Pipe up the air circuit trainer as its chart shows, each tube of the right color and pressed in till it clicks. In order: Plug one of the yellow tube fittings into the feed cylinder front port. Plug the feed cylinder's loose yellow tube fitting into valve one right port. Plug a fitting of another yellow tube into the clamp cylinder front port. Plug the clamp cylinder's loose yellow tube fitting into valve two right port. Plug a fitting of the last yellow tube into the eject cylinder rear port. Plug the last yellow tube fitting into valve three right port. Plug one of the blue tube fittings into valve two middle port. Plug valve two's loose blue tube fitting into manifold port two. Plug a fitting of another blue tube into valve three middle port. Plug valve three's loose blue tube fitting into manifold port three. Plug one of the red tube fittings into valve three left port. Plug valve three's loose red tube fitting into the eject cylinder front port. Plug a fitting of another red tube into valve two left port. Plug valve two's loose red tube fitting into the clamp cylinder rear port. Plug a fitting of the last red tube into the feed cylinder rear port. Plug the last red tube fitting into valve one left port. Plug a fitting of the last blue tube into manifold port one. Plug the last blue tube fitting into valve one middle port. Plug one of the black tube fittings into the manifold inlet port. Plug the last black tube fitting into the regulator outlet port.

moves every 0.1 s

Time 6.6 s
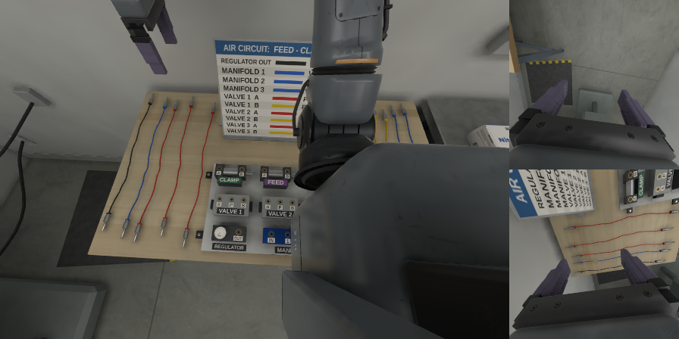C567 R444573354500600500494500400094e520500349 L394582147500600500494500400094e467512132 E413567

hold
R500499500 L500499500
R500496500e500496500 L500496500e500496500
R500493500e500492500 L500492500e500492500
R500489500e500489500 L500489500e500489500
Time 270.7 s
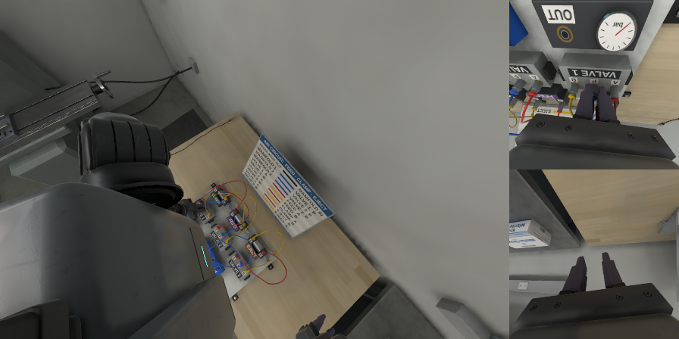C568 R555688185563573526448516584031e451622118 L434724287545586522456500590013e389613323 E568569

hold
hold
L500507500500500502500
L500500500500500500500
L500498500
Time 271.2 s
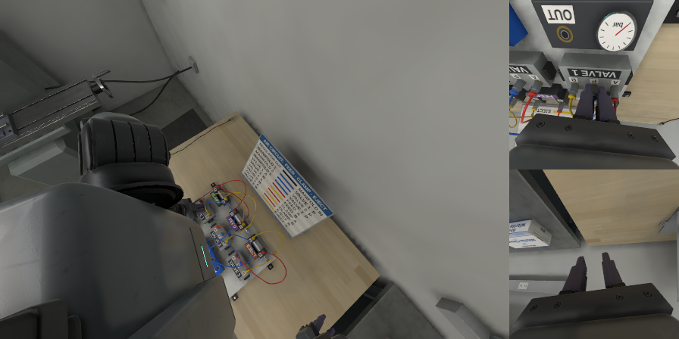C568 R555687185563573526448516584031e451622118 L434724287545586522456500590013e388613323 E568569

hold
hold
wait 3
L500497500
hold
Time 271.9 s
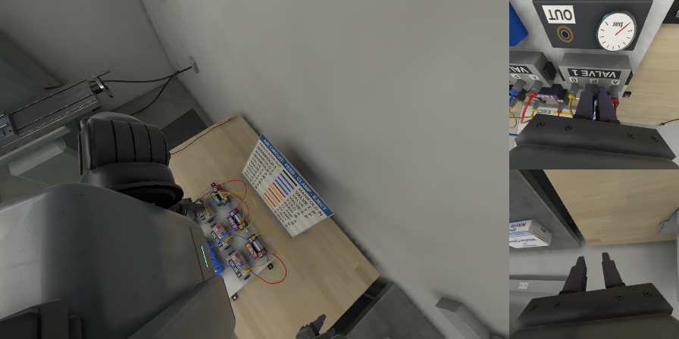C568 R555687185563573526448516584031e451622118 L434724287544587522456500590013e388613323 E568569

hold
L500504499500500501500
L500511499499500502500
L500514499
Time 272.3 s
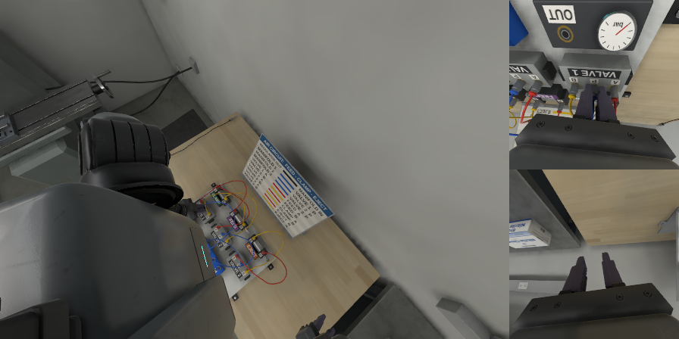C568 R555688185563573526448516584031e451622118 L434724287545587522456500590013e389613323 E568569

L500515499499500503500
hold
hold
hold
L500506499500500502500
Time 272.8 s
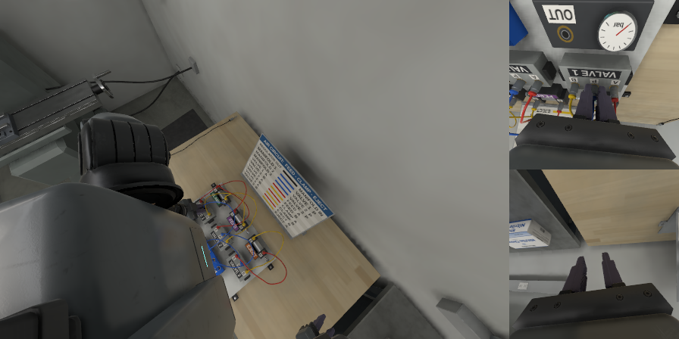C568 R555688185563573526448516584031e451622118 L434724287545587523455500589013e388613322 E568569

L500498500500500500500
L500497500500500500500
hold
hold
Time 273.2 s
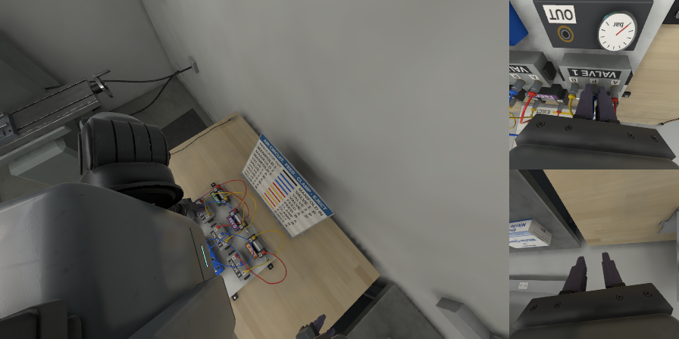C568 R555687185563573526448516584031e451622118 L434724287544587522455500589013e388613323 E568569

hold
L500497500501500499519
hold
hold
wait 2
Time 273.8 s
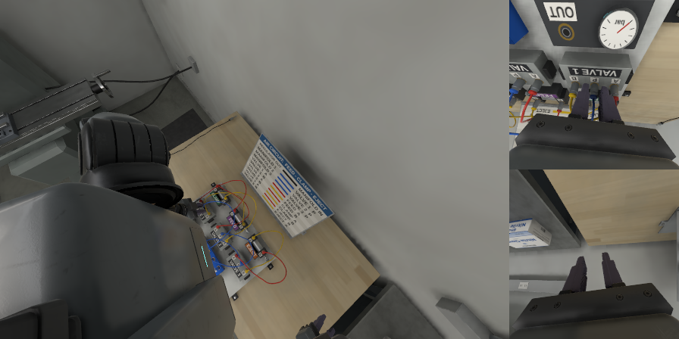C568 R555687185563573526448516584031e451622118 L434723287544587523455499589028e388613323 E568569

hold
L498500499
L488495494
L478492489
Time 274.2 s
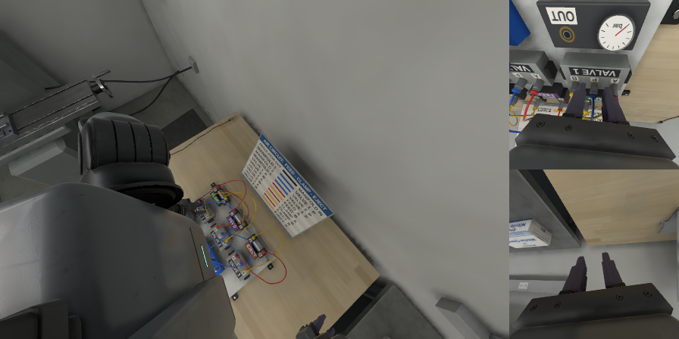C568 R555687185563573526448516584031e451622118 L432722286545586523455499589032e387612322 E568569

L472494486
L473498486
L473500486
L475501487e495501489
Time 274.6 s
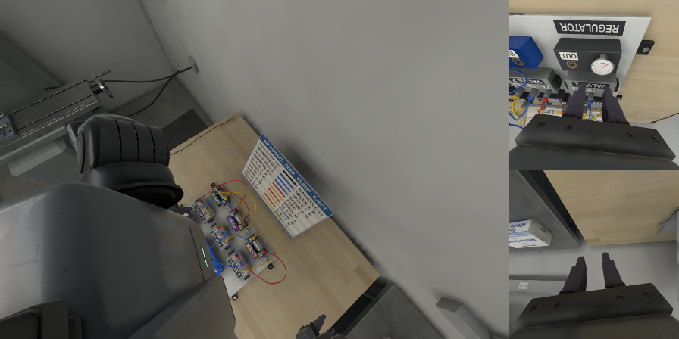C568 R555687185563573526448516584031e451622118 L420721280545586523455499589032e383611317 E568569

L485500492
L496500497
hold
hold
hold
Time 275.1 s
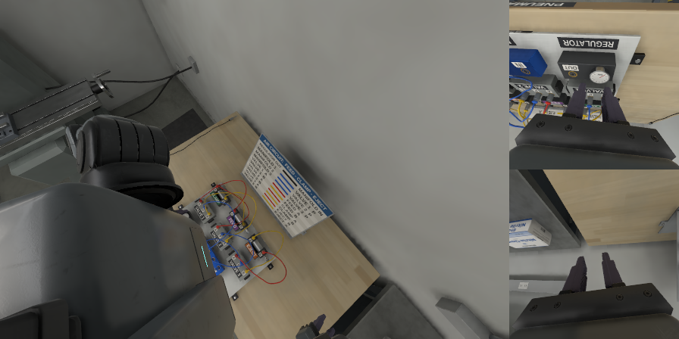C568 R555687185563573526448516584031e451622118 L416721278545586523455499589032e382611315 E568569

hold
L500501501
L500502501
hold
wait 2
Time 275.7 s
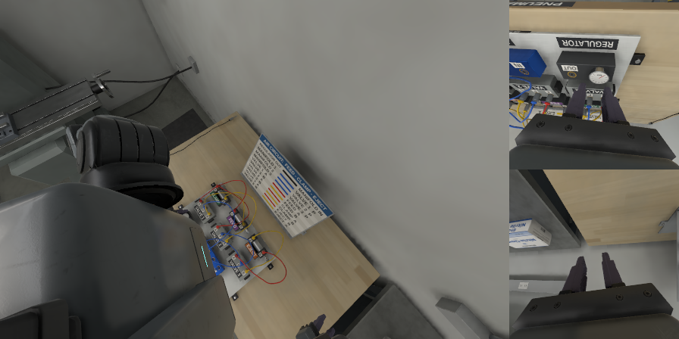C568 R555687185563573526448516584031e451622118 L416721278545586523455499589032e382611315 E568569

L491480495
L482461492499501499500
L481461502492505497500
L487469517485509494500
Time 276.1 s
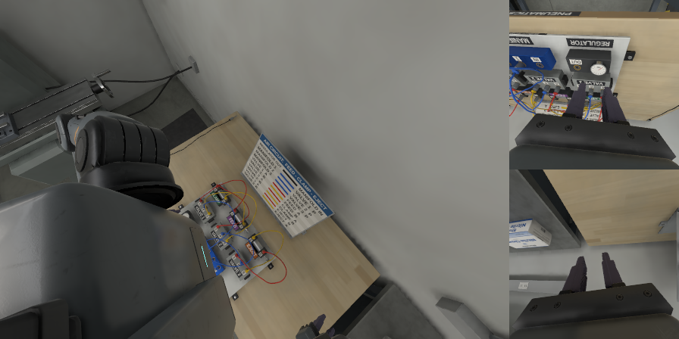C569 R555687184563573526448516584031e451622118 L411709276547587517458505591032e381603322 E568569

L486475531478509495500
L479479536471508497500
L475488542468505501500
L471498546467503506500
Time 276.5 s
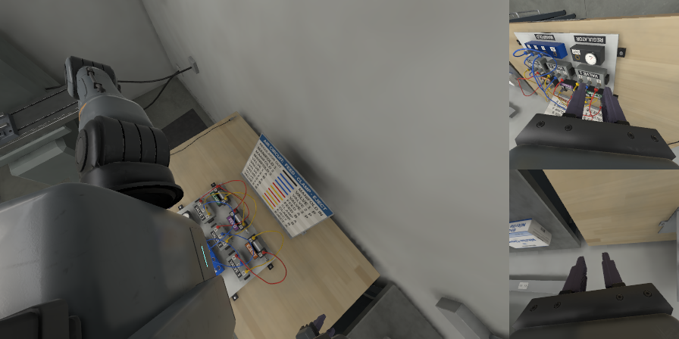C568 R555687185563573526448516584031e451622118 L402700292550584478468542585032e395585347 E568569

L470507548470502511500
L470513550474502515500
L473517552479502518500
L475520552484504519500
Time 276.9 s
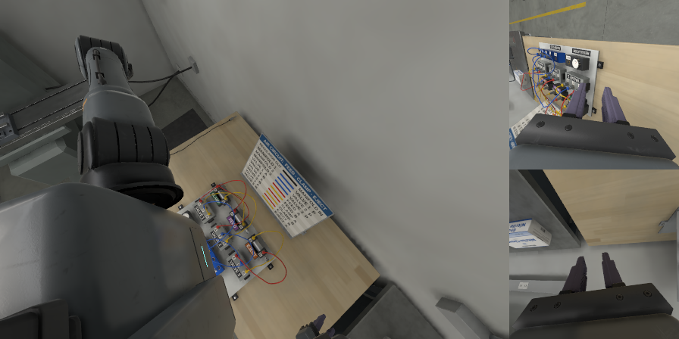C568 R555687185563573526448516584031e451622118 L390705314532577445458564565032e403581354 E568569

L478522552490506521500
L480522551496508522500
L483522554502510525500
L484522556507513528500
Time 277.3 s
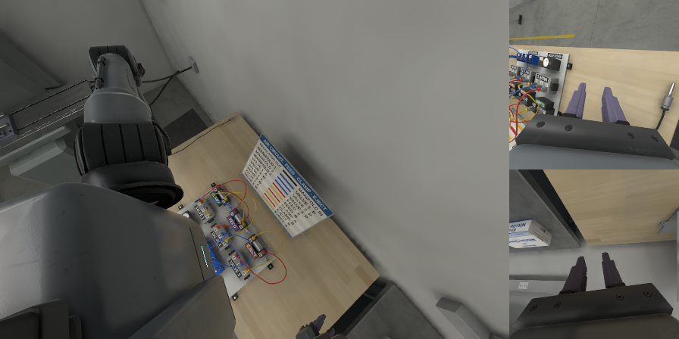C568 R555687185563573526448516584031e451622118 L382713334505577436446556563032e408587355 E568569

L487519555512515528500
L490515552516516528500
L492511545517516525500
L495508536515514520500
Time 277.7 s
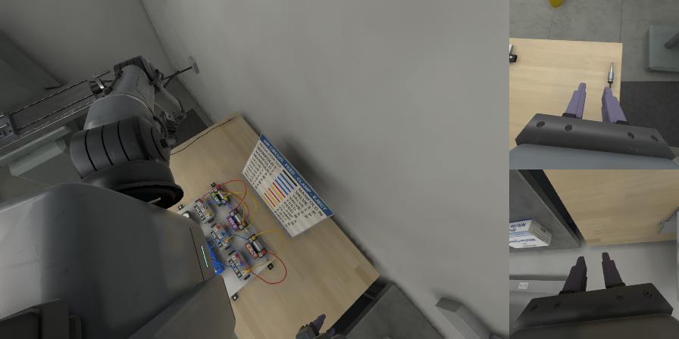C568 R555687185563573526448516584031e451622118 L376720360457581459447514583032e417596355 E568569

L495509522510510513500
L496513508505505506500
L496513500
L497509498
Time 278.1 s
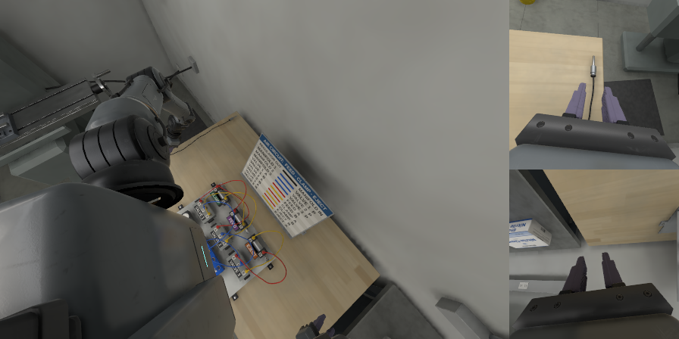C568 R555687185563573526448516584031e451622118 L375724365445578471453500588032e420603353 E568569

L498504499
hold
hold
L499501499499500501500
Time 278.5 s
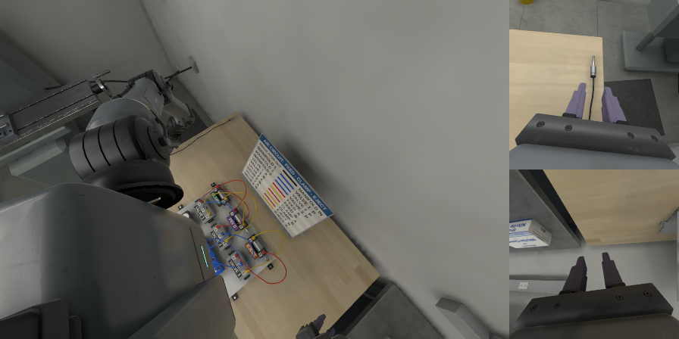C568 R555687185563573526448516584031e451622118 L374726365445578471453500588032e420604353 E568569

L493505495497501505500
L487508490495501510500
L486509489494501511500e526545475
L484507488494500510500e526550464
